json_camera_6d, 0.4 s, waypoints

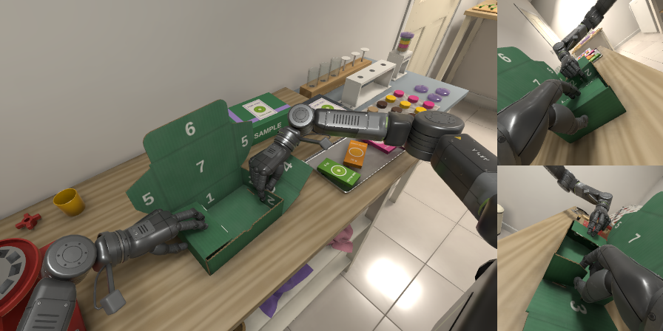R 40 78 698, -15 89 43, -75 18 -63, 0, tips 16 44 120, 22 55 124, 5 41 64, -9 38 58, -20 38 54. L -139 171 583, 36 44 82, -66 74 -10, 49, tips 15 -37 124, 21 -99 125, 4 -102 125, -9 -38 59, -21 -38 54. Base. Camera 585, -4 -71 -70
{"right": {"position": [0.040, 0.078, 0.698], "rotation": [0.640, 0.416, -0.647, -0.754, 0.176, -0.633], "gripper": 0.000, "thumb": [0.016, 0.044, 0.120], "index": [0.022, 0.055, 0.124], "middle": [0.005, 0.041, 0.064], "ring": [-0.009, 0.038, 0.058], "little": [-0.020, 0.038, 0.054]}, "left": {"position": [-0.139, 0.171, 0.583], "rotation": [0.654, 0.509, -0.560, -0.664, 0.741, -0.102], "gripper": 0.049, "thumb": [0.015, -0.037, 0.124], "index": [0.021, -0.099, 0.125], "middle": [0.004, -0.102, 0.125], "ring": [-0.009, -0.038, 0.059], "little": [-0.021, -0.038, 0.054]}, "base": [0.000, 0.000, 0.000]}

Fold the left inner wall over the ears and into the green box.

{"right": {"position": [0.042, 0.086, 0.706], "rotation": [0.637, 0.380, -0.671, -0.761, 0.173, -0.625], "gripper": 0.000, "thumb": [0.019, 0.051, 0.117], "index": [0.021, 0.043, 0.118], "middle": [0.005, 0.040, 0.064], "ring": [-0.010, 0.038, 0.059], "little": [-0.020, 0.039, 0.056]}, "left": {"position": [-0.138, 0.179, 0.593], "rotation": [0.658, 0.508, -0.555, -0.726, 0.623, -0.290], "gripper": 0.044, "thumb": [0.015, -0.038, 0.124], "index": [0.022, -0.096, 0.126], "middle": [0.005, -0.096, 0.125], "ring": [-0.010, -0.038, 0.059], "little": [-0.021, -0.038, 0.054]}, "base": [0.000, 0.000, 0.000]}
